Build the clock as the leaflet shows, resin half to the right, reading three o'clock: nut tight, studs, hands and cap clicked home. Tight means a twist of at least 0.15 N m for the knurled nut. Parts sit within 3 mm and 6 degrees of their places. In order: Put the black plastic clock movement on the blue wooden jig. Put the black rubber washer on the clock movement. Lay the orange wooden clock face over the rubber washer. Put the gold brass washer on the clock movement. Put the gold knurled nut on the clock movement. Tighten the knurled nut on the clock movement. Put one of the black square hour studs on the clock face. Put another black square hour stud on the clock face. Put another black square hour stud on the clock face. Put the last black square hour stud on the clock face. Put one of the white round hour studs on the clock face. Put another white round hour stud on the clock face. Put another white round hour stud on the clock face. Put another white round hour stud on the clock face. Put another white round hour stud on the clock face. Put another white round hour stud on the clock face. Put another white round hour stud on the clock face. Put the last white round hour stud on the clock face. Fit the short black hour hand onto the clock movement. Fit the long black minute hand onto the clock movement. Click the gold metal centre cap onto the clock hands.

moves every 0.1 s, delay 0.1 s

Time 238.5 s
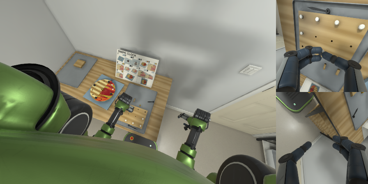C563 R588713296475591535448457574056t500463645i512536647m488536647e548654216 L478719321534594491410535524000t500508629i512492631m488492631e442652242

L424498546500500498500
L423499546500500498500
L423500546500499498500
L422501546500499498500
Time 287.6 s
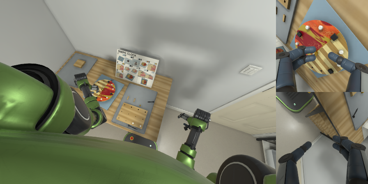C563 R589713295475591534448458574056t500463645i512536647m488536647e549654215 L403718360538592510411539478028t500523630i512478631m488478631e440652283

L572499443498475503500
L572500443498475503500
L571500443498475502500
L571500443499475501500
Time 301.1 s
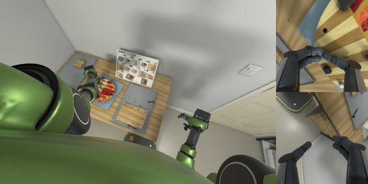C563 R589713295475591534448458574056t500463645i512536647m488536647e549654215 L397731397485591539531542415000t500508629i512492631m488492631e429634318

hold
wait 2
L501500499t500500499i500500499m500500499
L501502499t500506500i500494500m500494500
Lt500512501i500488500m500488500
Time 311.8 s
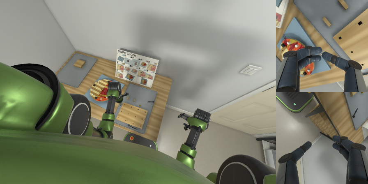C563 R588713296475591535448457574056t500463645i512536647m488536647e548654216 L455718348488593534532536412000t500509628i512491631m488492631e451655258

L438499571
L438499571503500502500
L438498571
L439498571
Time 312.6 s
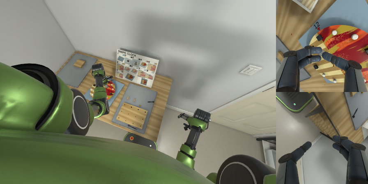C563 R588713295475591535448458574056t500463645i512536647m488536647e548654215 L418719392486591538531541414000t500509628i512491631m488492631e441646303

L480524521
L491517509
L497509502
hold
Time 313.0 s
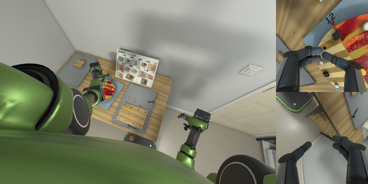C563 R589713295475591534448458574056t500463645i512536647m488536647e549654215 L409726401485591539531542415000t500508629i512492631m488492631e436637316

hold
hold
hold
hold
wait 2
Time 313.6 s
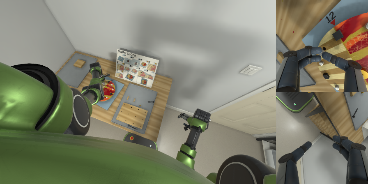C563 R588713295475591534448458574056t500463645i512536647m488536647e548654215 L409727401485591540531542415000t500508629i512492631m488492631e435636318

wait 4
L501499499
hold
L501498499
hold
hold
hold
L500502500
L499505500
L499507500
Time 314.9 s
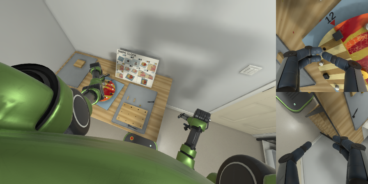C563 R588713295475591535448458574056t500463645i512536647m488536647e548654215 L409728402485591540531542415000t500508629i512492631m488492631e435636318

L499506500
L499506499
L500505499
hold
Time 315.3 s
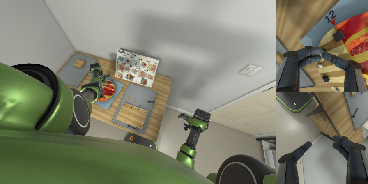C563 R588713295475591534448458574056t500463645i512536647m488536647e548654215 L409730402485591540531542415000t500508629i512492630m488492631e434635320

hold
hold
hold
hold
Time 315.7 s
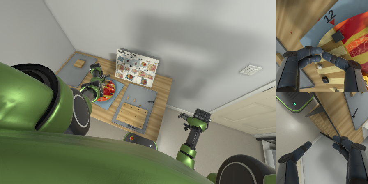C563 R588713295475591534448458574056t500463645i512536647m488536647e548654215 L409731402485591540531542415000t500508629i512492630m488492630e434634321

hold
L500501498
L500503498
L500505498
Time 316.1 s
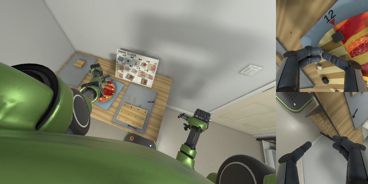C563 R588713295475591535448458574056t500463645i512536647m488536647e548654215 L409731402485591540531542415000t500508629i512492630m488492630e434634321

L500504499
L500503499
hold
L500500499
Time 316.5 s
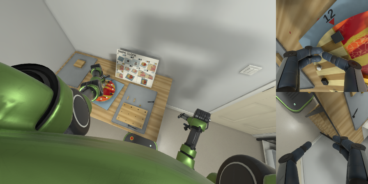C563 R588713295475591535448458574056t500463645i512536647m488536647e548654215 L409732402485591540531542415000t500508629i512492630m488492630e433633322

L500497499
L500496499
L500495499
hold
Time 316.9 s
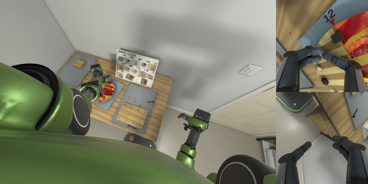C563 R588713295475591534448458574056t500463645i512536647m488536647e548654215 L409732402485591539531542415000t500509629i512492630m488492630e434633321

hold
hold
hold
hold
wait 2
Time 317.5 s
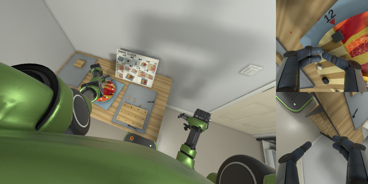C563 R588713295475591534448458574056t500463645i512536647m488536647e548654215 L409731402485591540531542415000t500509629i512492630m488492630e434634321

L500497498
hold
L500499498
L501502499
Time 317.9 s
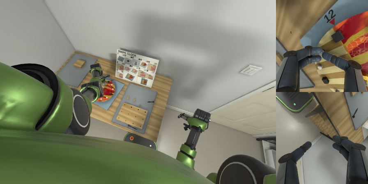C563 R588713295475591534448458574056t500463645i512536647m488536647e548654215 L409731402485591540531542415000t500509629i512492630m488492630e434634320

L501503499
L501504499
L500503499
L500504499
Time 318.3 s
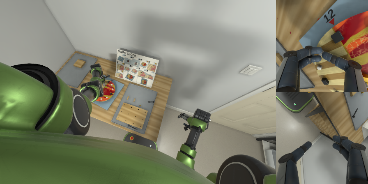C563 R588713295475591535448458574056t500463645i512536647m488536647e548654215 L409732402485591540531542415000t500509629i512492630m488492630e434633321

hold
hold
L500500499
L500497499
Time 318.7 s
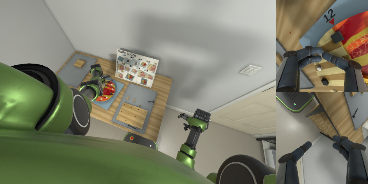C563 R588713296475591535448457574056t500463645i512536647m488536647e548654216 L408732402485590540531543415000t500508628i512492630m488492630e433632323

L500496499
L500495499
hold
hold
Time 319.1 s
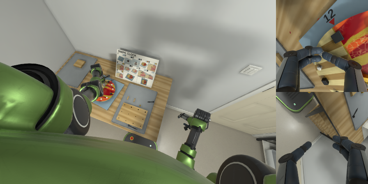C563 R588713295475591534448458574056t500463645i512536647m488536647e549654215 L409732402485591539531542415000t500509629i512492630m488492630e434633321

hold
hold
hold
hold
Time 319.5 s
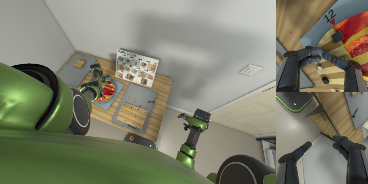C563 R588713295475591535448458574056t500463645i512536647m488536647e548654215 L409731402485591540531542415000t500509629i512492630m488492630e434634321

hold
L501495498
L501491498
L501488498
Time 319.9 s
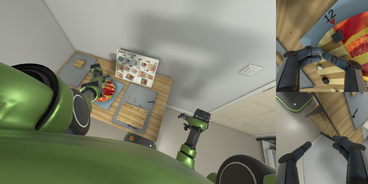C563 R588713295475591534448458574056t500463645i512536647m488536647e548654215 L409731402485591540531542415000t500509629i512492630m488492630e434634321

L501488498
hold
hold
L500497499
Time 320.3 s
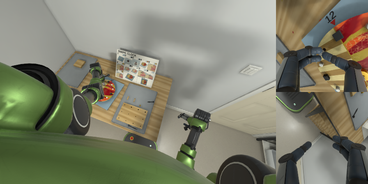C563 R588713295475591534448458574056t500463645i512536647m488536647e548654215 L409728402485591539531542415000t500509629i512492630m488492630e435636318

hold
hold
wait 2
L500502499
L500504500501500499500
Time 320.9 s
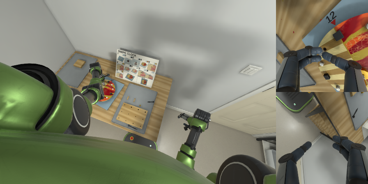C563 R588713295475591534448458574056t500463645i512536647m488536647e548654215 L409727402485591540531542415000t500509629i512492630m488492630e435636318

L500506500
L500506500
L501506499500500500500
L501505498
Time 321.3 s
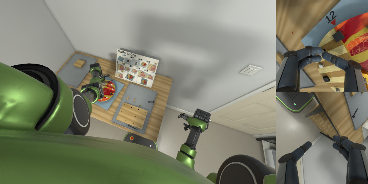C563 R588713295475591534448458574056t500463645i512536647m488536647e548654215 L409730402486590540531543415000t500509629i512492630m488492630e434635319

L501503498
hold
hold
hold
